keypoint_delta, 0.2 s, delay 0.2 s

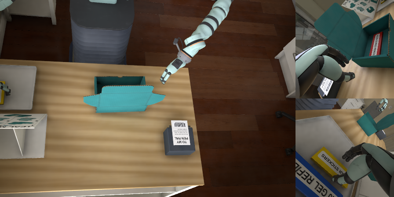R -419 1191 528, 0 100 0, 99 0 14, 49, tips 13 9 105, 18 70 105, 4 72 105. L 290 1069 607, -16 97 -20, 59 26 76, 25, tips 12 -20 105, 18 -58 105, 3 -58 105. Base. Camera 1221, 18 89 42, 98 -19 0

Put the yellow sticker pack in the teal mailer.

R501515501499500499499500499t500499500i500500500m500499500 L500500501t500500499i500500500 B500500500
